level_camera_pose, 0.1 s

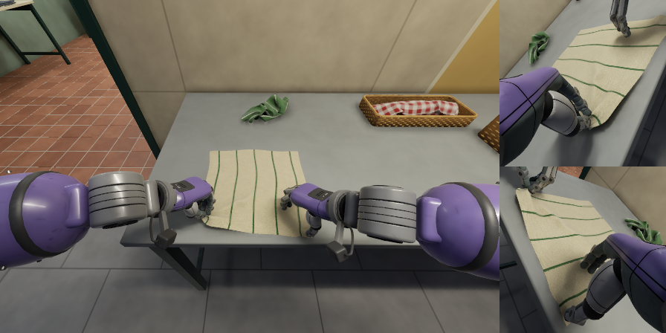R 118 439 216, -3 100 4, -56 -5 83, 68, tips 15 5 124, 21 89 126, 4 88 125, -12 89 121. L -114 431 226, 1 100 2, -57 2 -82, 0, tips 16 -44 122, 22 -57 126, 4 -54 124, -12 -51 122. Base. Head 0 49. Camera 461, 0 75 66, 100 0 0
R529610304497600504444495583068t500500500i500500500m500500500r500500500 L471608307501600502443502418000t500500500i500500500m500500500r500500500 B500500500 E500500

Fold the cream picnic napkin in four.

R530610304497600504444495583068 Lt501489496i499510496m500502499
